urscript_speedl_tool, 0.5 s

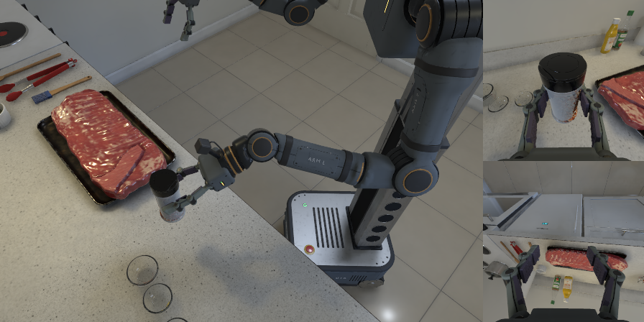R -208 607 1018, -40 91 -14, 62 15 -77, 85. L -160 643 420, -88 35 -33, -36 -1 93, 50. Camera 817, 0 78 63, 100 0 0

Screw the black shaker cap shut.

speedl(in_tool([0.000, 0.000, 0.000, 0.00, 0.00, 0.00]), a=5) # right
rq_move(50) # right
speedl(in_tool([-0.081, -0.214, -0.031, 0.67, 0.01, -0.26]), a=5) # left
rq_move(158) # left
